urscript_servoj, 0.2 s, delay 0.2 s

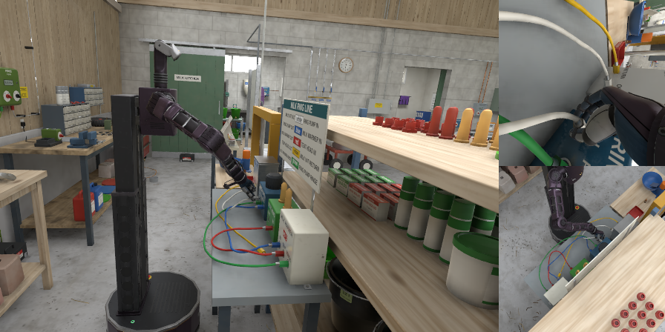R joints 65 39 -113 93 10 -28 8, 518 -122 904, 62 -28 -73, 13 96 -26, 18, tips 12 22 105, 21 50 104, 4 56 104, -9 36 47, -18 35 43. Torso joints 839. Base. Camera 293 -1529 1431, 13 96 -24, 99 -12 6
servoj([1.1350, 0.6876, -1.9744, 1.6155, 0.1667, -0.4896, 0.1405])
rq_move(196)
set_thumb([0.012, 0.022, 0.105])
set_index([0.021, 0.050, 0.104])
set_middle([0.004, 0.056, 0.104])
set_ring([-0.009, 0.036, 0.047])
set_little([-0.018, 0.035, 0.043])
set_torso([0.839])
set_base([0.000, 0.000, 0.0000])

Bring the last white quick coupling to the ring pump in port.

servoj([1.2802, 0.6889, -2.1607, 1.6354, 0.3382, -0.3178, 0.0261])
rq_move(178)
set_thumb([0.013, 0.020, 0.104])
set_index([0.020, 0.057, 0.105])
set_middle([0.005, 0.058, 0.105])
set_ring([-0.009, 0.034, 0.053])
set_little([-0.018, 0.033, 0.047])
set_base([0.000, 0.000, -0.0002])
